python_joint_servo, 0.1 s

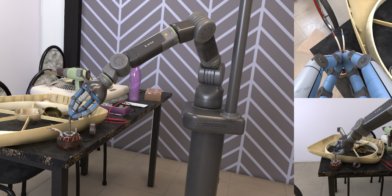R joints -71 46 -41 90 -105 -18 -96, 567 466 125, 57 42 -70, 1 -86 -51, 0, tips 0 -8 148, 9 0 148, 0 8 148, -8 1 148. Camera 251 1502 426, 5 -98 -21, -99 -7 8
arm.servo_j([-1.235, 0.795, -0.712, 1.566, -1.838, -0.307, -1.672])
arm.gripper.move(0.000)
arm.move_thumb(0.000, -0.008, 0.148)
arm.move_index(0.009, 0.000, 0.148)
arm.move_middle(0.000, 0.008, 0.148)
arm.move_ring(-0.008, 0.001, 0.148)

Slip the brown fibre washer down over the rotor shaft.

arm.servo_j([-1.245, 0.813, -0.736, 1.545, -1.864, -0.331, -1.629])
arm.move_thumb(0.000, 0.006, 0.140)
arm.move_index(-0.011, 0.000, 0.136)
arm.move_middle(0.000, -0.012, 0.136)
arm.move_ring(0.012, 0.000, 0.136)
